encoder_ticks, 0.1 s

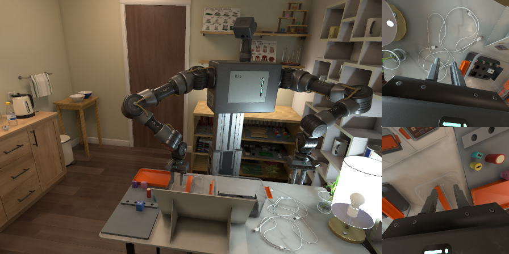R joints 60 64 -122 124 -41 -41 -18, 229 -384 129, -1 0 -100, -45 -89 1, 39. L joints 87 23 -118 111 -60 -17 -18, 448 158 233, 8 -5 -100, -23 -97 3, 26. Torso joints 923. Base. Camera 1248 -516 838, -92 18 -36, 18 98 3
2731,2779,655,3462,1582,1585,1841,39,3038,2305,703,3315,1365,1850,1848,26,923,0,0,2048

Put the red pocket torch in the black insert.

2692,2888,660,3414,1687,1644,1688,39,3038,2305,703,3315,1365,1850,1848,26,923,0,0,2048
